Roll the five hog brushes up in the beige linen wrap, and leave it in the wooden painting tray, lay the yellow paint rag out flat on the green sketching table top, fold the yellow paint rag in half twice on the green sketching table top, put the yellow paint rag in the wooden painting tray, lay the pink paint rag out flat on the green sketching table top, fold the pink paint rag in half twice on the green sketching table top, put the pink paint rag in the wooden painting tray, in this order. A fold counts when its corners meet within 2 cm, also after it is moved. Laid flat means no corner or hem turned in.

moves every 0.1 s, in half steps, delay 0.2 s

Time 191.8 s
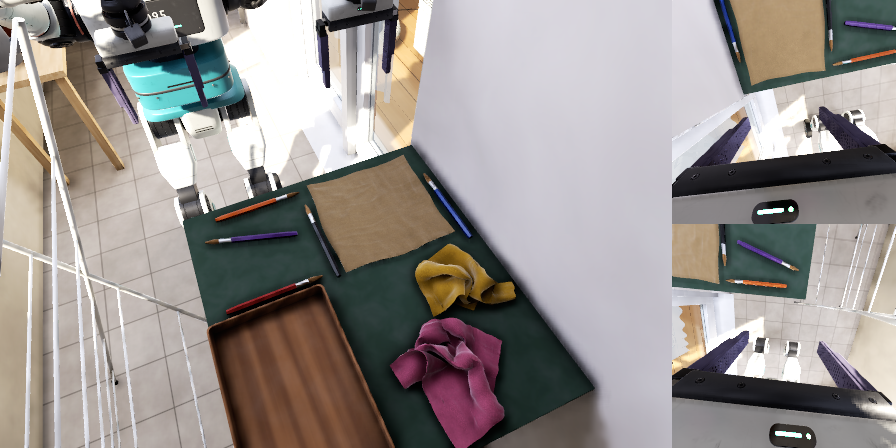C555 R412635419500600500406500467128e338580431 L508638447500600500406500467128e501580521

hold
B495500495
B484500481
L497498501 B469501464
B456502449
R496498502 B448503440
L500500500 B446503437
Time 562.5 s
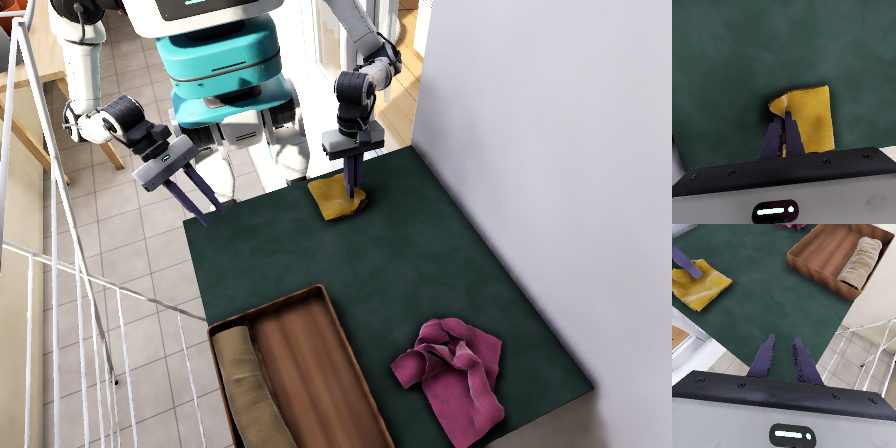C555 R429680384552577463438504421033e342666448 L505691408500598480407492463006e525656487

L498488499495502501500
L500492500496500500500
L500498500
hold
hold
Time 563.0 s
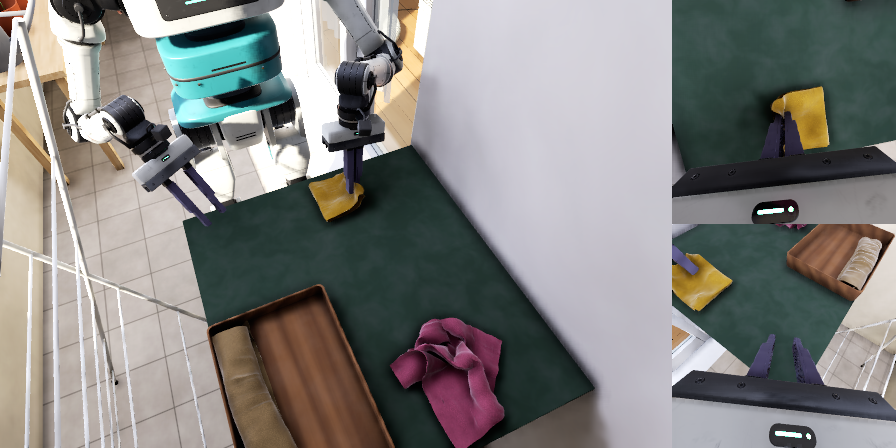C555 R429680384552577463438504421033e342666448 L505688408499597475407490465004e526656489

hold
L495488497493502500500
L487474495484504500500
L485466494482504499500
L484464493482502499500
L480462490482502499500
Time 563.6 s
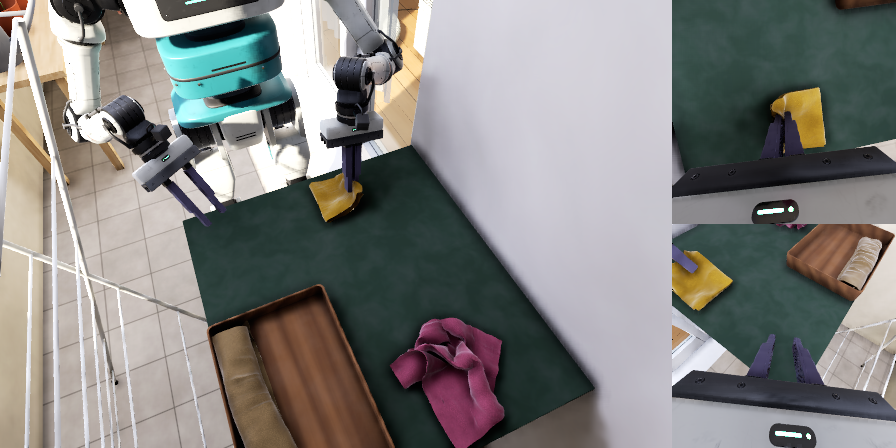C555 R429680384552577463438504421033e342666448 L503685407499595470407488466004e526656490

L478460489482504499500
L474458485482506494500
L474456477481508489500
L471456471480510486500
L469456466480510486500
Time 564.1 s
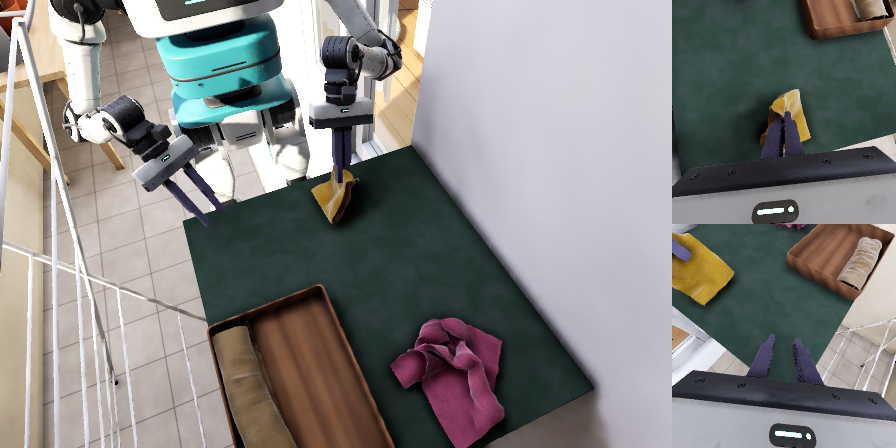C555 R429680384552577463438504421033e342666448 L498675405500589454405486472004e526657491

L469458463480510486500
L470464461480510486500
L471472459485514482500
L472478458492520479500
L473480451493522477500
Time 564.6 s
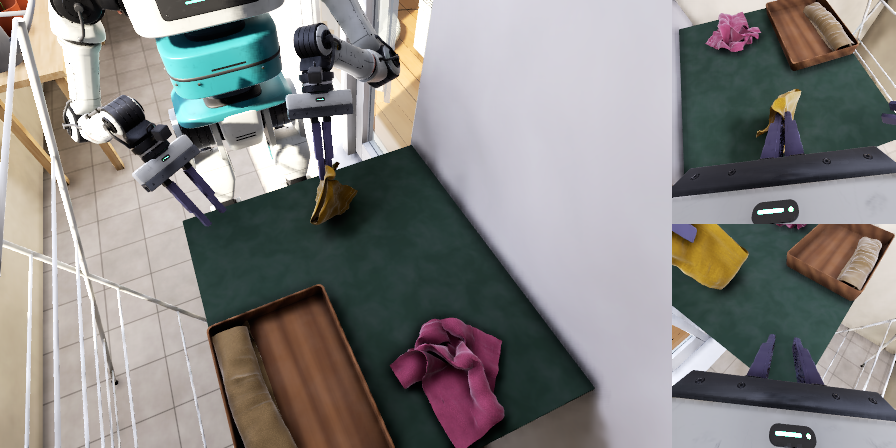C555 R429680384552577463438504421033e342666448 L490664396506580440402494481004e524656482

L475480448493522477500
L476482446493520477500
L476484442491520476500
L479486441492522474500
L481486442494522475500
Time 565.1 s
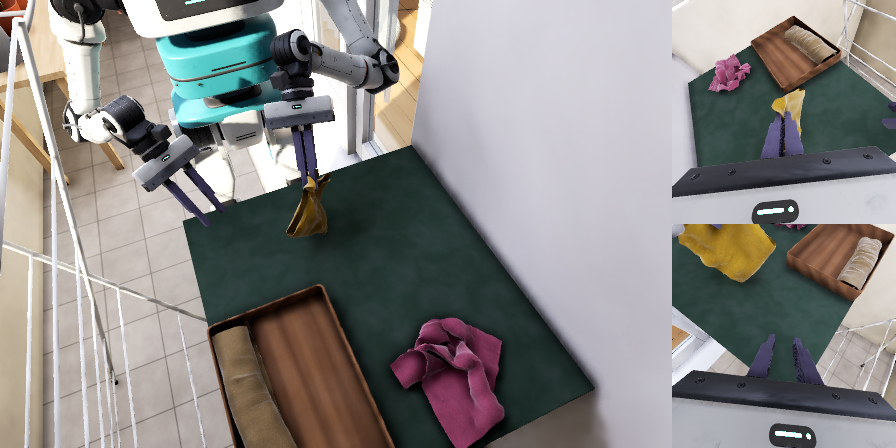C555 R429680384552577463438504421033e342666448 L482658382511572431401516501004e522651470

L482490445493522477500
L483494446493522477500
L487496451495520474500
L489498452497520473500
L489498452500520472500
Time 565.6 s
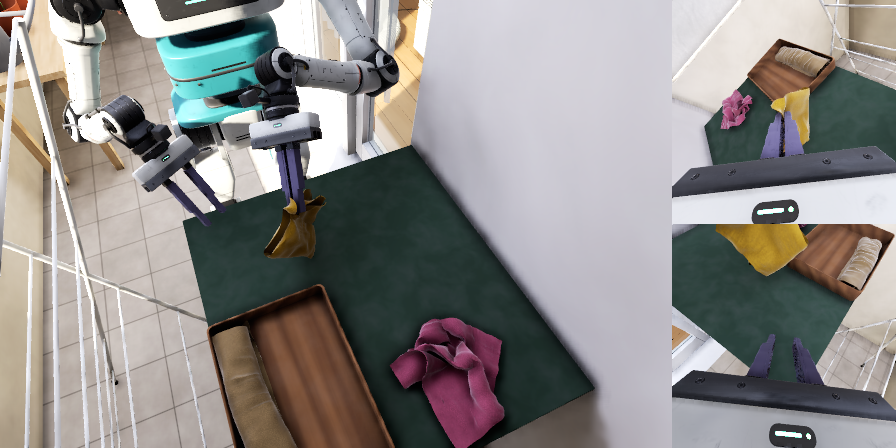C555 R429680384552577463438504421033e342666448 L477655366512564424410539518004e520645461

L492498451500518472500
L494498452500518472500
L494498452500520472500e496468472
L495498453500520472500e497468473
L495498453497520473500e494472475
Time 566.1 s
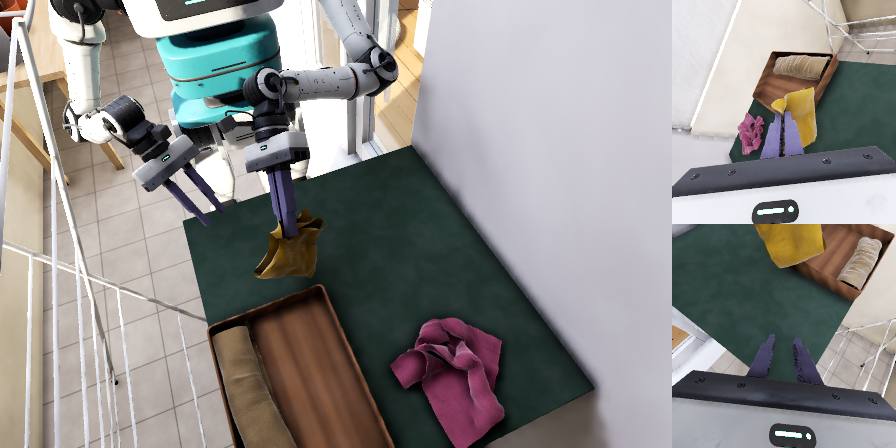C555 R429680384552577463438504421033e342666448 L475654352515560422428561533004e518638452

L494500455497520473500
L495498457500520472500
L496498460500518472500
L498498464500518472500
L498500468500520472500
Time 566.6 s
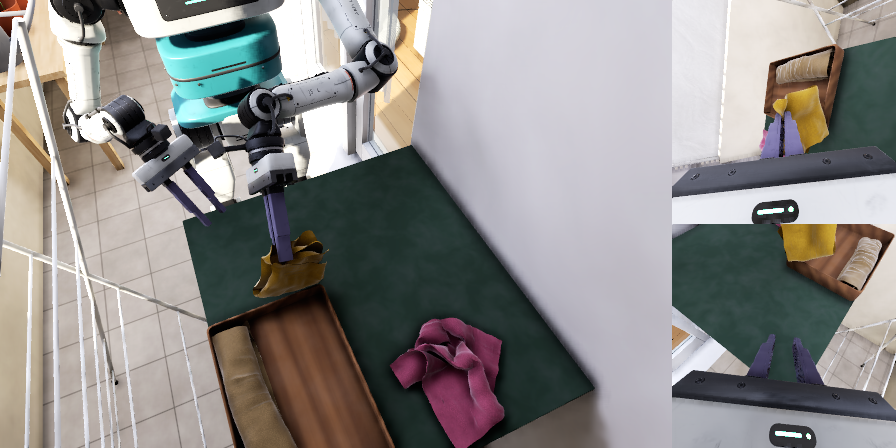C555 R429680384552577463438504421033e342666448 L473654339516556419454577544004e516630446

L496498475499518474500
L497498486500510484500
L498500496500504496500
hold
hold
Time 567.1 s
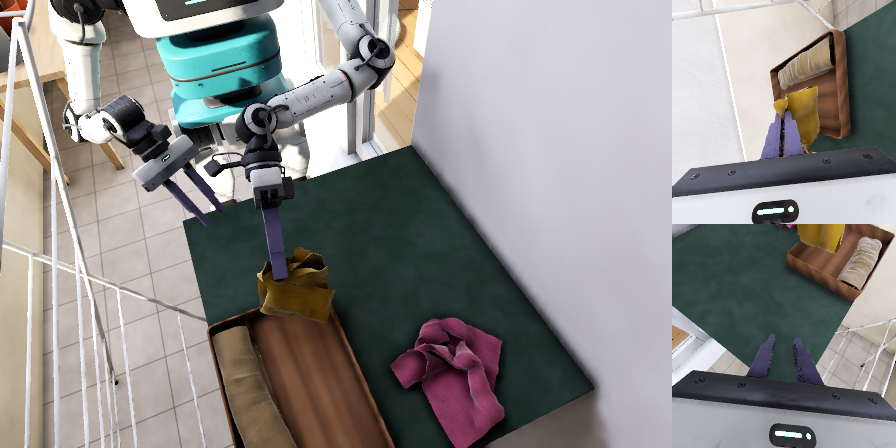C555 R429680384552577463438504421033e342666448 L473654332516552416479585549004e514625442

hold
hold
hold
hold
hold
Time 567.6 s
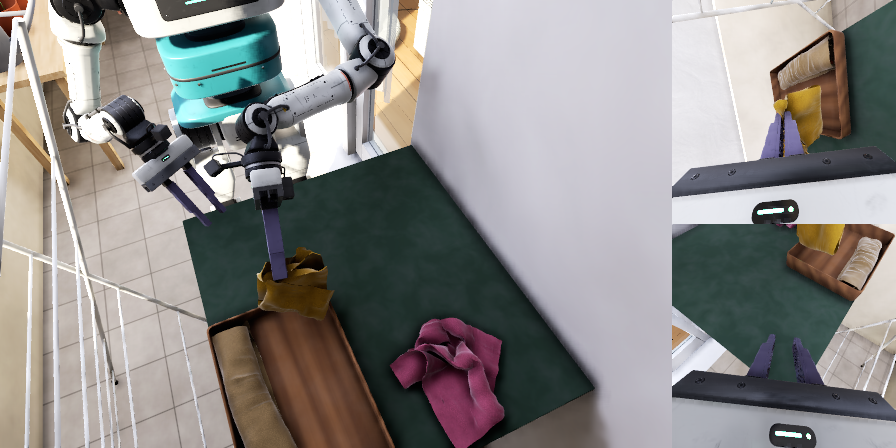C555 R429680384552577463438504421033e342666448 L472654332515552416480585549004e514626442

hold
hold
hold
hold
hold
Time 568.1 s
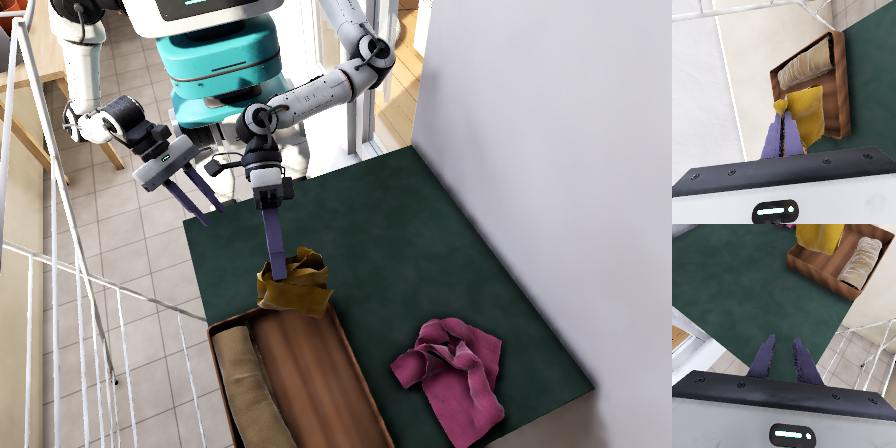C555 R429680384552577463438504421033e342666448 L473654332515552416480585549004e514626442

hold
hold
hold
hold
hold
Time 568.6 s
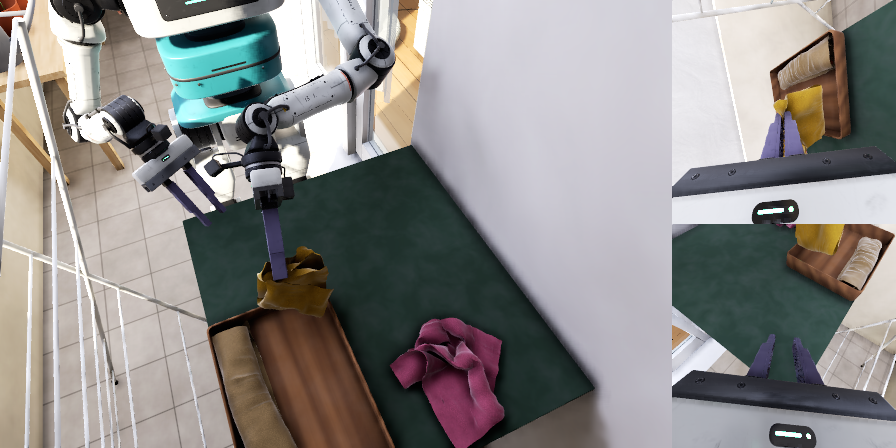C555 R429680384552577463438504421033e342666448 L473654332515552416480585549004e514626442

hold
B501500500
B510500500
L501500498501500498500 B526500500
L503504495501500498500 B541500500
